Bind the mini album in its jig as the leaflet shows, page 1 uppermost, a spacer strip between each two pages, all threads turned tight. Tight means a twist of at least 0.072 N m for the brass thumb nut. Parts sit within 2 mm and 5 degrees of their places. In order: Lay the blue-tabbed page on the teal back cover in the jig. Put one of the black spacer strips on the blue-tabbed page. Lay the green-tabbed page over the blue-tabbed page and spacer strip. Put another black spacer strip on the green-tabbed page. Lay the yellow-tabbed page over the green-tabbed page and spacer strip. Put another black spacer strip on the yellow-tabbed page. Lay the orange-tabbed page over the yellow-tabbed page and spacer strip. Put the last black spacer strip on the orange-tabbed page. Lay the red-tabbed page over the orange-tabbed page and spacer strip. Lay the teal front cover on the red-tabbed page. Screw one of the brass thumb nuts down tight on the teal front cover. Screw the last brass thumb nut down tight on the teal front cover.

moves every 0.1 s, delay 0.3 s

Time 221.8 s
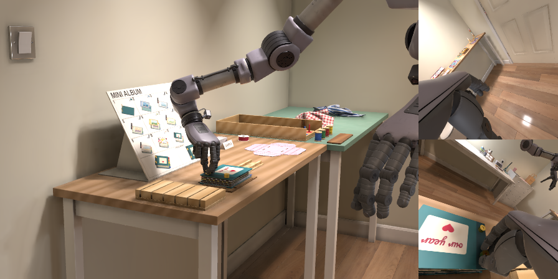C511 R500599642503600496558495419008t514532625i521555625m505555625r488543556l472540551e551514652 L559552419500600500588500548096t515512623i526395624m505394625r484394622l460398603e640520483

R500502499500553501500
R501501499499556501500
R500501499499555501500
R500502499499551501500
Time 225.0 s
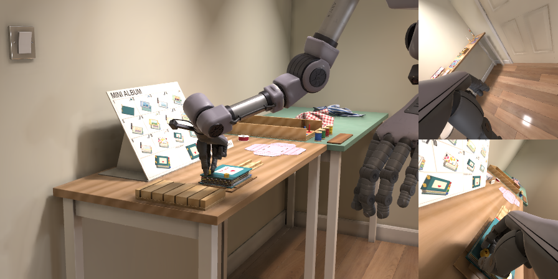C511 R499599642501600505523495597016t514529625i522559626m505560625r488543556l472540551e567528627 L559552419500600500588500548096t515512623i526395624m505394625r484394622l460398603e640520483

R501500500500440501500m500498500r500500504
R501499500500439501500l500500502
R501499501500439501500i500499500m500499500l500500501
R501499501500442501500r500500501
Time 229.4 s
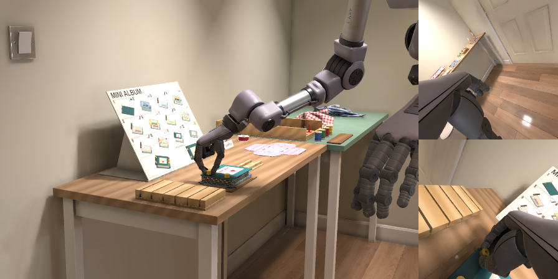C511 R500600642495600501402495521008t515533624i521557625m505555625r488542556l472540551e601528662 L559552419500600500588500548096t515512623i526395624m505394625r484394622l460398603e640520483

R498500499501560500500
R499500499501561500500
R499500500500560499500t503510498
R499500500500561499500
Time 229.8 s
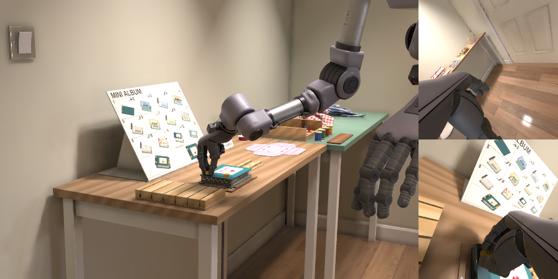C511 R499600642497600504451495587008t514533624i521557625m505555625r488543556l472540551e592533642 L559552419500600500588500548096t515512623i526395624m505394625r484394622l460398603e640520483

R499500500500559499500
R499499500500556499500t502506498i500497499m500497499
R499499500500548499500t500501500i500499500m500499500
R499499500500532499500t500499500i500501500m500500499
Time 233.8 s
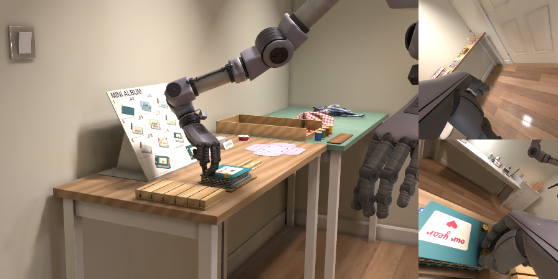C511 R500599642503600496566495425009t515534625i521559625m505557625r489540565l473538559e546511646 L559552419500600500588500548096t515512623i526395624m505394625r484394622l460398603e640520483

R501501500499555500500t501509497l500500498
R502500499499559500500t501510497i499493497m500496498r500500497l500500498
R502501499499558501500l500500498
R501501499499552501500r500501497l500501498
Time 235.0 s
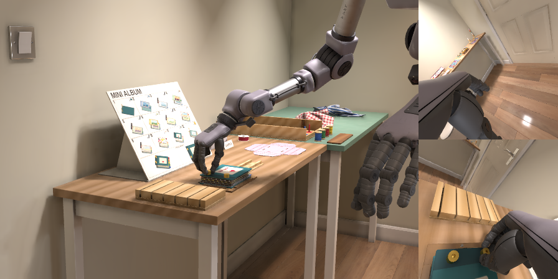C511 R500600642496600498407495462008t515535624i522559625m505557625r488542556l472540551e595521675 L559552419500600500588500548096t515512623i526395624m505394625r484394622l460398603e640520483

R498500499500555501500
R498500499501558501500
R498500500501559500500
R498500500501561500500
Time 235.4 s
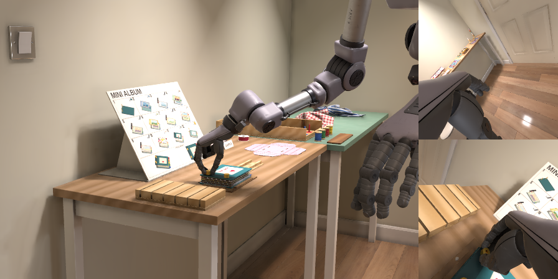C511 R500600642496600500404496529008t514535624i522559625m505557625r488542556l472540551e601529661 L559552419500600500588500548096t515512623i526395624m505394625r484394622l460398603e640520483

R498500500501561500500
R498500501501560499500
R498500501501560499500t504511497i500495499r500501500l500501500
R499500501501561499500
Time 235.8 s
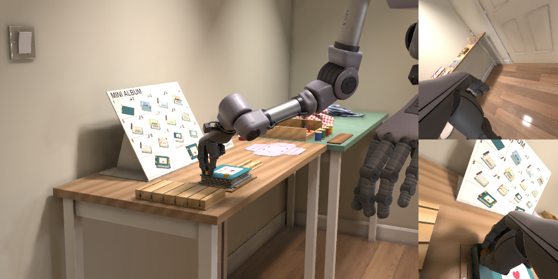C511 R499600642497600503460496591008t514535624i521559625m505557625r488542556l472540551e591534640 L559552419500600500588500548096t515512623i526395624m505394625r484394622l460398603e640520483

R499500501501559499500t503510497m500497499
R499499501500553498500t500505499i500497499m500499500
R500499501500544498500t499500500i500500499m500501500r500499500l500499500
R500498501500520499500t499499500
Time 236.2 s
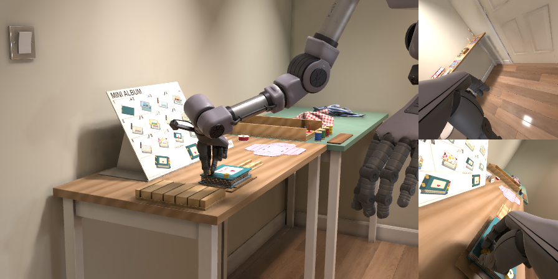C511 R499600642501600504544496590007t515535624i521559625m505557624r488543556l472540551e567528627 L559552419500600500588500548096t515512623i526395624m505394625r484394622l460398603e640520483

R500498500500491499500t500499500i500501500m500501500
R501499500500465500500t500499500
R500499499500449500500t500498500i500502500m500501500
R501499500501442500500t500495500i500505500m500505500r500500501l500500501
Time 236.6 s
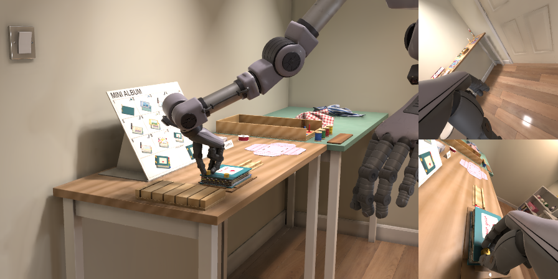C511 R499600642504600503579495561011t514534625i522560625m505559625r488542556l472540551e549517624 L559552419500600500588500548096t515512623i526395624m505394625r484394622l460398603e640520483

R500499500501440500500m500507500r500499505l500499504
R500500500500441501500t501497500i500503500m500505500r500498506
R501500499500441501500m500502500r500498507l500499505
R501500500500441501500r500499505l500499505
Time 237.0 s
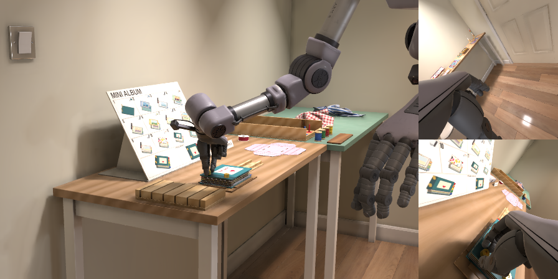C511 R499599642501600505517495598017t514531625i522563625m505562625r488542556l472539551e568528628 L559552419500600500588500548096t515512623i526395624m505394625r484394622l460398603e640520483

R501500500500440501500r500500504
R501499500500440501500
R501499500500439501500
R500499501499444501500r500500501
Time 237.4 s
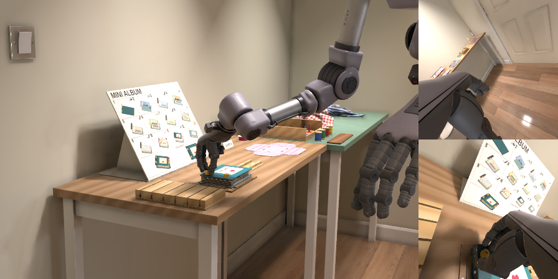C511 R499599642497600504436495577021t515529625i522565625m505565625r489540564l473538558e591534641 L559552419500600500588500548096t515512623i526395624m505394625r484394622l460398603e640520483

R500499502499449500500
R500499501499454500500
R499499501499456500500
R499499501499459500500
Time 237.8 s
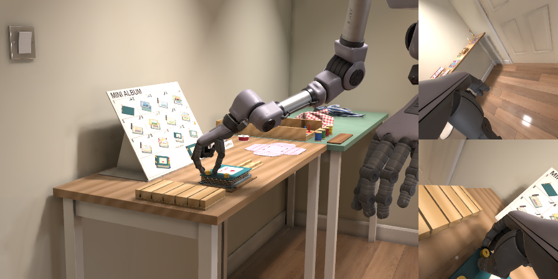C511 R500599642495600501400495504021t515529625i522565625m505565625r489540566l473538559e601528662 L559552419500600500588500548096t515512623i526395624m505394625r484394622l460398603e640520483

R499499501499460500500
R499500501499461499500
R499500501499460499500
R498498500499457499500
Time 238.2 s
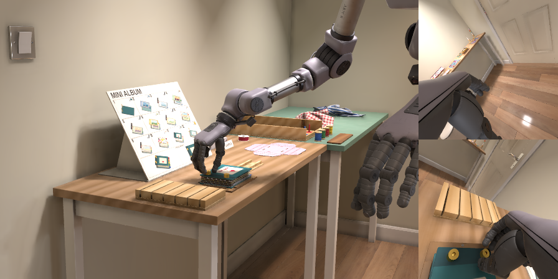C511 R500599642495600498418495444021t515529625i522565625m505565625r489540566l473538559e595520676 L559552419500600500588500548096t515512623i526395624m505394625r484394622l460398603e640520483

R498498501499450499500
R498498501499444499500t500502499i500499500m500498500
R497499500499441499500t500505499r500500499
R498500499500444499500t501509498i500497499m500497499r500500497l500500498
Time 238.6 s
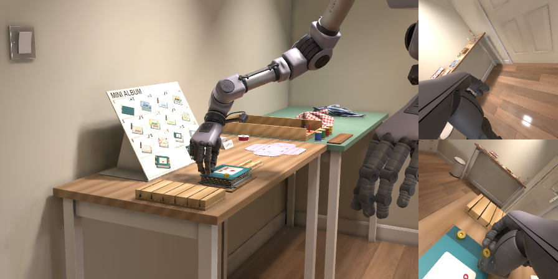C511 R500599642498600497465496406021t515529625i522565625m505565625r489540566l473538559e580515679 L559552419500600500588500548096t515512623i526395624m505394625r484394622l460398603e640520483

R499500498500451499500t500503500i500498500m500498500r500500501l500500501
R500499499500462498500t500502500i500497500m500496500r500500501l500500501
R501499498500479498500t499496501
Ri500496500m500496500
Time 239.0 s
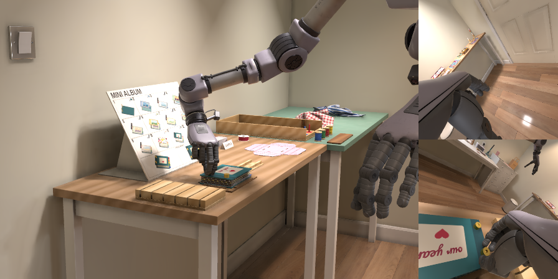C511 R499600643500600496545496411014t515534624i522563625m505563625r489540564l473538558e558515660 L559552419500600500588500548096t515512623i526395624m505394625r484394622l460398603e640520483

Ri500496500m500495500
Rt500499500i500496500
R499500500501503500500i500496500m500495500
R499500501501516500500t501504499i500500499m500499499
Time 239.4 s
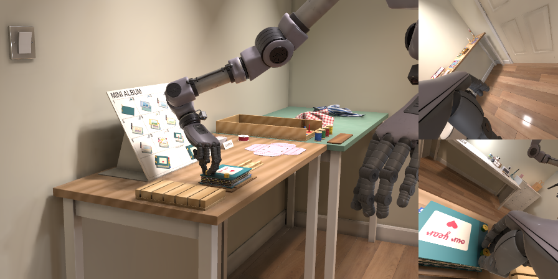C511 R500600642503600496566495425012t515532624i522560625m505559625r489540566l473538560e546511646 L559552419500600500588500548096t515512623i526395624m505394625r484394622l460398603e640520483

R500500501500531500500t501508498i500498499m500498498r500500498l500500498
R501500502500545501500t501510497i500496498m500498497r500500497
R501500501499555501500m500496498l500500497
R502499500498560501500t501507498i500494498r500500497
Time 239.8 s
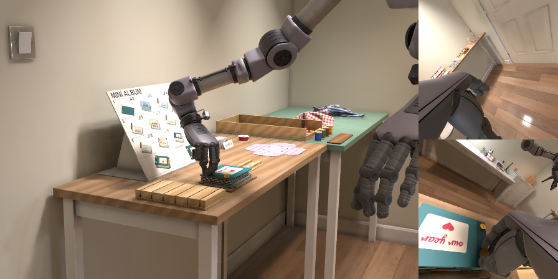C511 R500600642503600497554496416010t515532624i521559625m505556625r489540566l473538560e549513650 L559552419500600500588500548096t515512623i526395624m505394625r484394622l460398603e640520483

R501499499498559500500r500500497l500500498
R501499499499553501500l500500498
R500499499499545501500r500500497l500500498
R500499499499542501500
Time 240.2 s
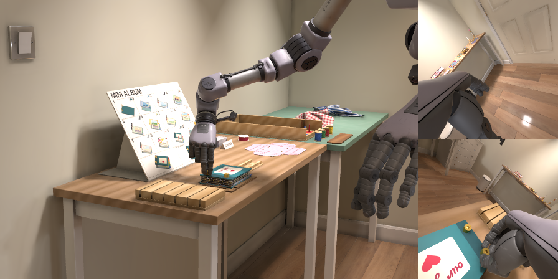C511 R500600643499600497479497402008t515535623i521559625m505556625r489540562l473538557e570515673 L559552419500600500588500548096t515512623i526395624m505394625r484394622l460398603e640520483

R500499499499541502500r500501497l500501498
R500499498499540502500
R500499498500540502500
R499500499500542501500r500501498l500501498
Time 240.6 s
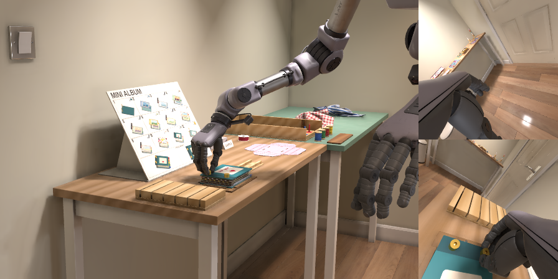C511 R500600642497600498423496436008t515534624i521558625m505556625r489540559l473538555e588517679 L559552419500600500588500548096t515512623i526395624m505394625r484394622l460398603e640520483

R499500499500544501500
R498500499500548501500
R498500499501553501500
R498499499501558500500
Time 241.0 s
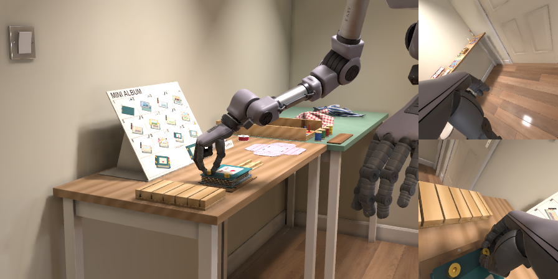C511 R500600642495600499401495491008t515534624i521558625m505556625r488541557l472539552e599525669 L559552419500600500588500548096t515512623i526395624m505394625r484394622l460398603e640520483

R498499499501560500500
R498499500501560500500
R498499500501561500500
R498499500501561500500
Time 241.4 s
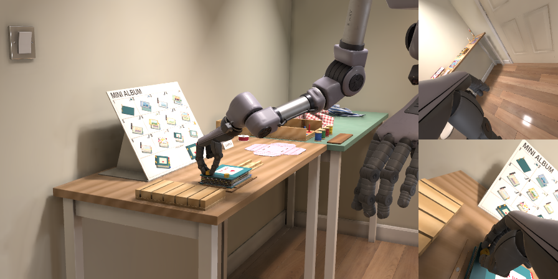C511 R500600642496600502423496563008t515534624i521558625m505556625r488542556l472539552e598532651 L559552419500600500588500548096t515512623i526395624m505394625r484394622l460398603e640520483

R499499500501559500500
R499499500500559499500
R499499501500559499500
R499498501500556499500t500504499i500498499m500499499r500501500
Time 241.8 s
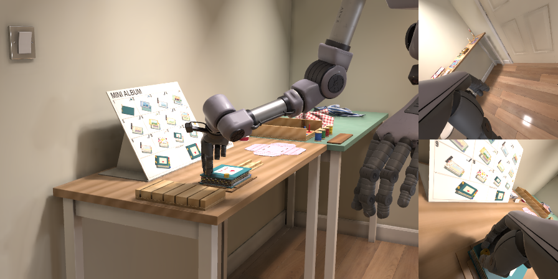C511 R499600642499600504501496600008t515534624i521558625m505556625r488542556l472539552e580532633 L559552419500600500588500548096t515512623i526395624m505394625r484394622l460398603e640520483

R499498501500545499500t500499500i500500501m500499500r500500501
Ri500501500m500501500r500499500
R500497500500494499500r500499500
R500498499500468499500t500499500i500501499m500500499
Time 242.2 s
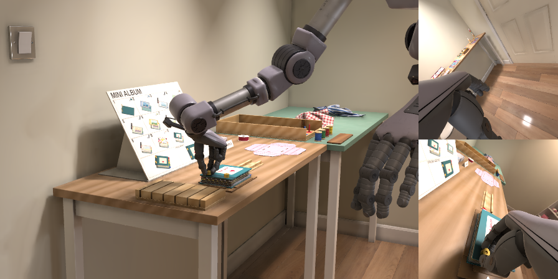C511 R499600642502600504572496569009t514534624i521558625m505557625r488542556l472539552e556522625 L559552419500600500588500548096t515512623i526395624m505394625r484394622l460398603e640520483

R500499499500452500500t500498500i500501500m500500499
R500499500501444500500t500496500i500503500m500503499
R501500500501441500500t500498500i500503500
R501500500500440500500m500503500
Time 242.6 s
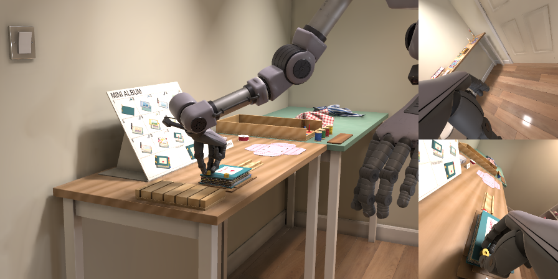C511 R499599642503600504558495581012t515533624i522560625m505558625r488541556l472539552e556522625 L559552419500600500588500548096t515512623i526395624m505394625r484394622l460398603e640520483

R501500499500441501500i500502500m500504500r500499504l500499503
R501500500500441501500t500499501m500504501r500499505l500498505
R501501500500441501500i500502501r500498506l501498505
R501500501499440501500r500499506l500499505
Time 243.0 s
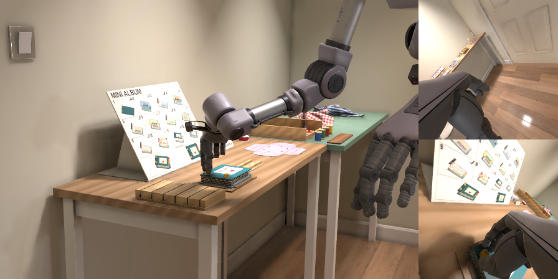C511 R499599642499600505476495597017t514530624i522563625m505561624r488541556l472539552e580532633 L559552419500600500588500548096t515512623i526395624m505394625r484394622l460398603e640520483

R501500501499441500500t501500500r500500505
R500499501499443500500
R500500501499448501500l500500501
R500500501499453501500
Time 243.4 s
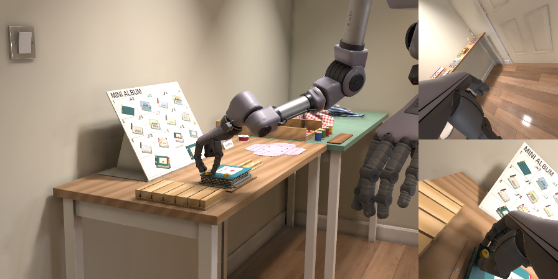C511 R500599642496600503411495544021t514529625i522565626m505565625r489539564l473537558e598532651 L559552419500600500588500548096t515512623i526395624m505394625r484394622l460398603e640520483

R500500501499457500500
R499499501499459499500
R499500502499460499500
R499500501499460499500
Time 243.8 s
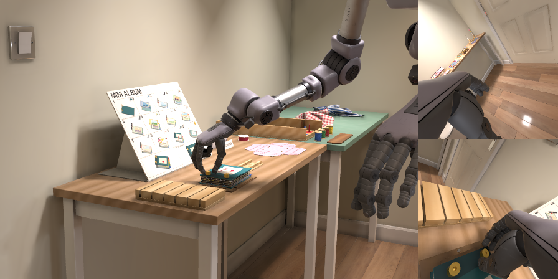C511 R500599642494600500404495472021t515529624i522565626m505565625r489540566l473537559e600525669 L559552419500600500588500548096t515512623i526395624m505394625r484394622l460398603e640520483

R499500501499460499500
R499498501499458499500
R499498501499451498500
R498498501499445498500t500501500i500498500m500499500
